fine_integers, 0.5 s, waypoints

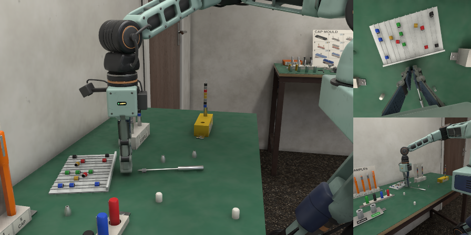R 538 71 27, 1 -1 -100, 28 -96 1, 8. Base. Camera 298 717 340, 18 -94 -29, -98 -18 0
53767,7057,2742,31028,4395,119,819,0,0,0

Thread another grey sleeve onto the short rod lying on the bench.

53121,6826,2367,31029,4406,81,415,-2,-7,-1
